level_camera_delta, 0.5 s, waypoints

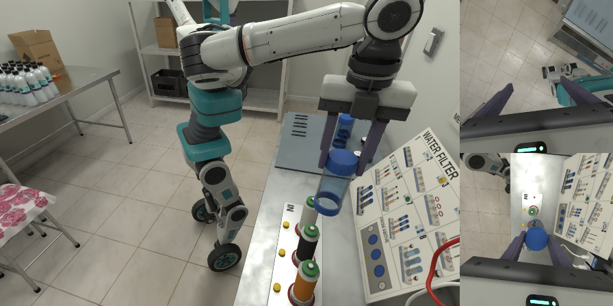R 209 305 367, -1 100 0, 94 1 -35, 57. L -18 257 1330, 0 100 0, 36 0 -93, 128. Base. Camera 633, -2 59 80, 100 3 0

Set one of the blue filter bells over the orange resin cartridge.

R440515387500448500490 L500500500 B500500500
